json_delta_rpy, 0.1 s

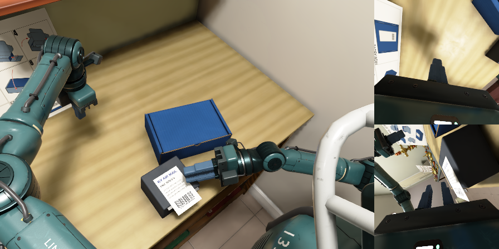R 360 62 127, 17 96 -24, -21 -21 -95, 23. L 601 286 154, 3 2 -100, -89 -46 -4, 0. Base. Camera 105 249 758, 51 -30 -80, -35 -93 13

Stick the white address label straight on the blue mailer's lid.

{"right": {"position": {"x": -0.3, "y": 0.1, "z": 0.0}}, "left": {"grip": 0.04}, "base": {"forward": -12.0, "left": 12.7, "turn_left": -3.2}}
